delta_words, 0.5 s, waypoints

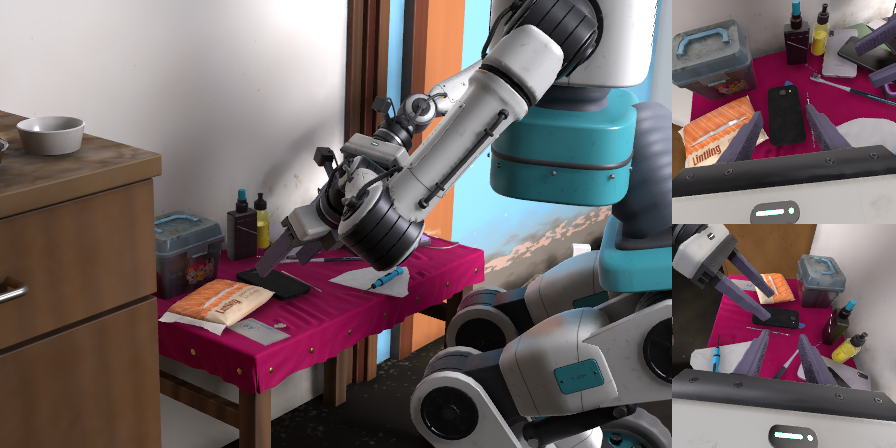R -3 609 1850, -62 57 -54, -66 0 75, 50. L -71 654 1723, -48 70 53, 74 0 67, 75. Base. Camera 706, 1 32 95, 100 -2 0

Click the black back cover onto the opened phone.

R right 15 up 45 away 12 tipaway 0 L right 37 up 55 near 40 tipaway 0 open 15
